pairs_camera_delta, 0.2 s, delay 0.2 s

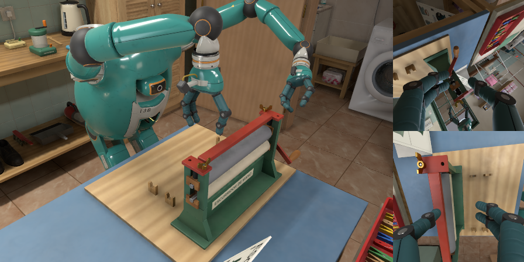R 23 -18 782, 2 87 49, -75 -31 59, 64, tips 0 -42 145, 12 39 146, -12 40 146. L 328 -87 1056, -24 87 -42, 63 -19 -75, 34, tips 0 26 146, 12 -25 147, -12 -25 147. Base. Camera 671, 3 -85 -53

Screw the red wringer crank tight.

R: position x=-73 y=-20 z=+9 rotation rx=+0.4 ry=-0.1 rz=+0.2 grip=-1 thumb thumb_x=+0 thumb_y=+0 thumb_z=+0 index index_x=+0 index_y=+0 index_z=+0 middle middle_x=+0 middle_y=+0 middle_z=+0 | L: position x=+0 y=+0 z=+0 grip=-1 thumb thumb_x=+0 thumb_y=+0 thumb_z=+0 index index_x=+0 index_y=+0 index_z=+0 middle middle_x=+0 middle_y=+0 middle_z=+0 | base forward=+0 left=+0 turn_left=+0.0
